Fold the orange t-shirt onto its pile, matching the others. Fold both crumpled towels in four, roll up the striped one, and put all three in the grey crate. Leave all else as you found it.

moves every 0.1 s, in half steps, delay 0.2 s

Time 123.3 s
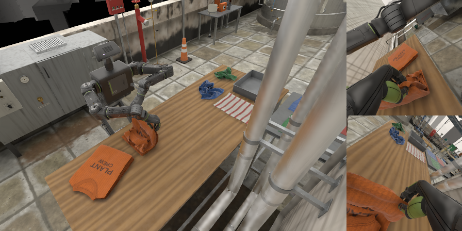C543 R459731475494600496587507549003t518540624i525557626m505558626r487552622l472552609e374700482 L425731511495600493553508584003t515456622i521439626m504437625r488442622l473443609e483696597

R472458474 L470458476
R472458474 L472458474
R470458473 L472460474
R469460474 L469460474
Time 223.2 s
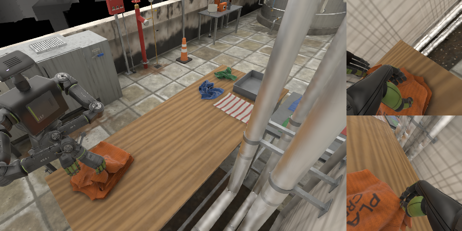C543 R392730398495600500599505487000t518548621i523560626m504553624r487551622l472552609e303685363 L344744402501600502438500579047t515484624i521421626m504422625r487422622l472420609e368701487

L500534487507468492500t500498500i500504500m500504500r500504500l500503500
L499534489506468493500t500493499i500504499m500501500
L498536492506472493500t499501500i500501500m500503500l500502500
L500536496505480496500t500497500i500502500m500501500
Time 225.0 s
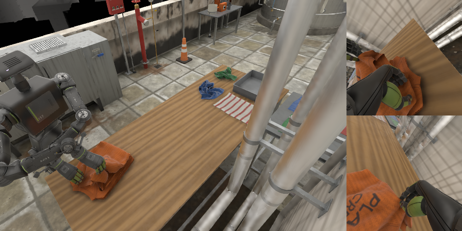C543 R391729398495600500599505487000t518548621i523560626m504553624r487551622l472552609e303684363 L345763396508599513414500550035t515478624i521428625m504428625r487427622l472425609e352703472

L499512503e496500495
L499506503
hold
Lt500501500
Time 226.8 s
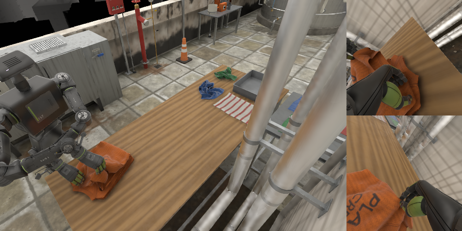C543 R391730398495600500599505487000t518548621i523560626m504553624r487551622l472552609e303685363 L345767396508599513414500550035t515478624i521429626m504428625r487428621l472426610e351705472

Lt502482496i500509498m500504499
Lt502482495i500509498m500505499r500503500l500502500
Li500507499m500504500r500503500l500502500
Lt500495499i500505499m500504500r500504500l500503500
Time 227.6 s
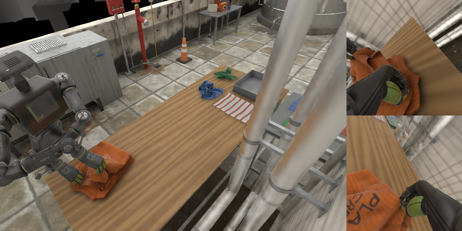C543 R391730398495600500599505487000t518548621i523560626m504553624r487551622l472552609e303685363 L345767396508599513414500550004t516458620i521441624m504436624r487438622l473437610e351705472

hold
Lt500495499i500504499m500502500l500502500
Lt501490496i500507498m500503499r500502500
Lt501487495i499509497m500504499l500502500
Lt502482492i499512496m500506498r500502500
Lt502481491i499513495r500502500l500502500
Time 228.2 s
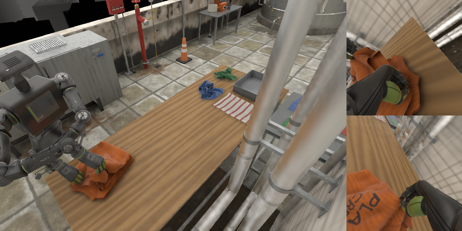C543 R391730398495600500599505487000t518548621i523560626m504553624r487551622l472552609e303685363 L345767396508599513414500550002t516458621i521443624m504439624r487441622l473440610e351705472

Lt502481491i500514495m501505499r500502500
Lt502480491i499515495m501505499r500502500l500502500
Lt502480490i499515494m500506498r500502500
Lt502479490i499516494m500506498r500503499l500502500
Li500517494m500507498l500502500
hold
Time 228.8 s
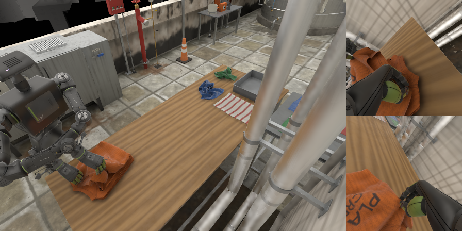C543 R391730398495600500599505487000t518548621i523560626m504553624r487551622l472552609e303685363 L345767396508599513414500550000t516456621i521443625m504442624r487445622l472443610e351705472

Lt502478489i498517493r501502500l500502500
Lt502477489i497517493m501507497r501503500
hold
hold
Li498518493m500508497l500501500
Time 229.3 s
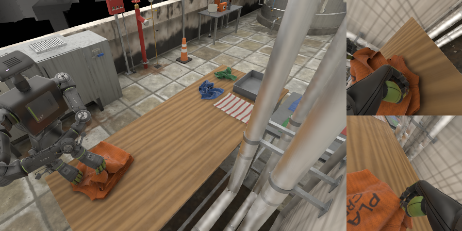C543 R391730398495600500599505487000t518548621i523560626m504553624r487551622l472552609e303685363 L345767396508599513414500550000t516456622i522443626m504443625r488448622l472446610e351705472

hold
Lt502477488
Lt502476488i496518492r500502500l500501499
Lm501508496
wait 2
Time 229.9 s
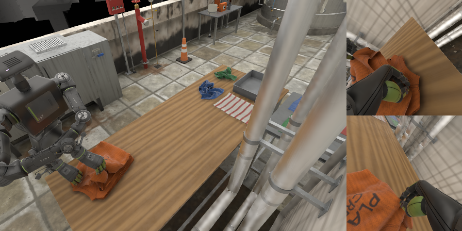C543 R391730398495600500599505487000t518548621i523560626m504553624r487551622l472552609e303685363 L345767396508599513414500550000t517456622i525444626m505443625r488449622l472448609e351705472

Lm500509496
L499494503
L499486503e498504501
L500476504e500508504
L500466504e500510504
L501460506e502504504
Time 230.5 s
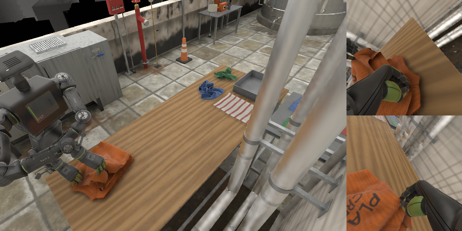C543 R391729398495600500599505487000t518548621i523560626m504553624r487551622l472552609e303685363 L345766396507599513414500550000t517456622i525444626m504443625r488449622l472448609e351706473

L502462508
R500496504 L502462510
R501498506 L503462512
R501496506 L505462515
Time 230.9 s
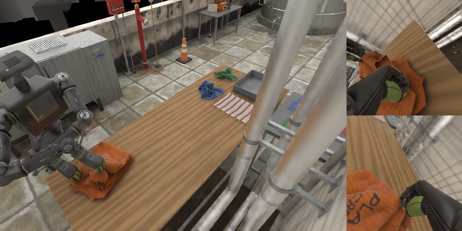C543 R391729398495600500599505487000t518548621i523560626m504553624r487551622l472552609e303684363 L345758397507599513414500550000t517456622i525444626m504443625r488450622l472448609e353706474

R502494508 L505462520
R502494510 L506462523
R502494510 L507464525
R502494510 L507466525e522482510
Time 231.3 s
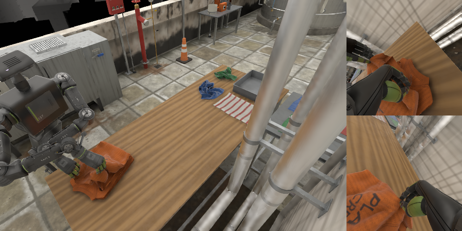C543 R392729399495600500599505487000t518548621i523560626m504553624r487551622l472552609e304684364 L346750401507599513414500550000t517455622i525444626m504443625r488450622l472448609e357703476

R502494510 L507468525e528466507
R501494511 L508470527e529464511
R503494512 L508472527500502500500e526470512
R504494514 L508472527500504500500e526476519
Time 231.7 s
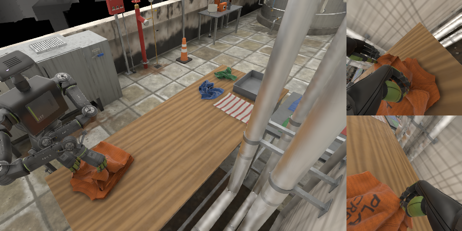C543 R393728401495600500599505487000t518548621i523560626m504553624r487551622l472552609e305684364 L348743406508599512414500550000t517455622i525444626m504443625r488450622l472448609e363698479

R505496515 L508472527500506500500l500501500e524478520
R505496515 L509474529498508501500e528470522
R506494517 L509476529499508503500e530468526
R507494519 L510476531499508503500e526478528
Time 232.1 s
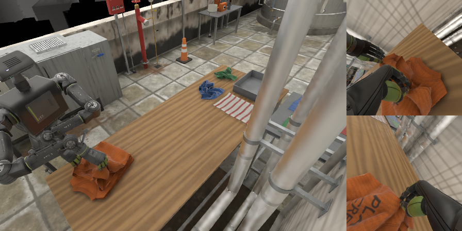C543 R394728403495600500599505487000t518548621i523560626m504553624r487551622l472552609e307684366 L350737411508599512416500553000t517455622i525444626m504443625r488450622l472448609e369692483

R506494522 L510476531498508501500e524480529
R506496522 L511478533498506501500e528466531
R507494521 L511478534501506502500e526466532
R509494524 L512478536500508500500e522478534
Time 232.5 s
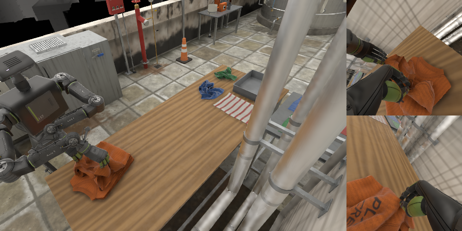C543 R396727407495600500599505487000t518548621i523560626m504553624r487551622l472552609e310684368 L353733417508599510419500558000t517455622i525444626m504444625r488450622l472448609e375686490

R510494526 L512480536498508501500
R510494526e517494514 L512482536499508503500
R511492528e517490514 L515482537499508503500r500501500
R509494524 L513484534498506501500
